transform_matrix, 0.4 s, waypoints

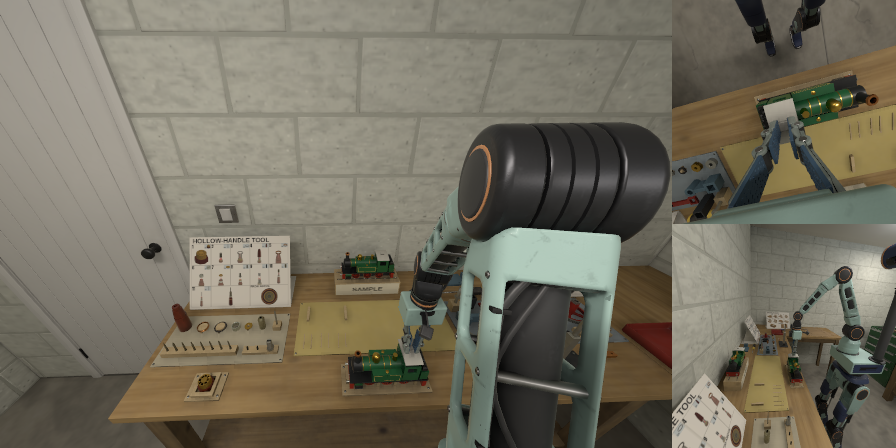R 396 -93 158, 0 0 -100, -1 100 0, 15. Base. Camera 11 132 761, 88 -3 -48, -3 -100 0
matrix: -1.000 -0.006 0.003 0.396 -0.006 1.000 -0.002 -0.093 -0.003 -0.002 -1.000 0.158; gripper: 0.015
base: 0.000 0.000 0.000

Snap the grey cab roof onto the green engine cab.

matrix: -1.000 0.003 0.003 0.395 0.003 1.000 -0.002 -0.093 -0.003 -0.002 -1.000 0.156; gripper: 0.007
